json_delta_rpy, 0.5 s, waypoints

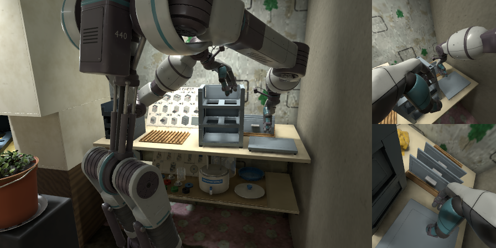R 833 -110 833, -40 -16 -90, 82 37 -43, 56, tips 21 20 153, 30 96 155, 6 96 154. L 530 -38 1083, 13 -32 -94, -98 -16 -8, 56, tips 21 -20 154, 30 -96 155, 5 -96 155. Base. Camera -523 -640 1253, 74 62 -27, 63 -77 -3

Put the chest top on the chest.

{"right": {"position": {"x": -0.4, "y": 0.3, "z": -0.6}, "rotation": {"roll": 0.0, "pitch": -0.2, "yaw": 0.0}, "thumb": {"thumb_x": 0.1, "thumb_y": -0.3, "thumb_z": 0.0}, "index": {"index_x": -0.1, "index_y": 0.6, "index_z": 0.0}, "middle": {"middle_x": 0.0, "middle_y": 0.1, "middle_z": -0.1}}, "left": {"position": {"x": 9.2, "y": -99.6, "z": -115.3}, "rotation": {"roll": -6.4, "pitch": -11.5, "yaw": 20.1}, "thumb": {"thumb_x": 0.1, "thumb_y": 0.2, "thumb_z": 0.0}}, "base": {"forward": 0.2, "left": -0.1, "turn_left": 0.0}}
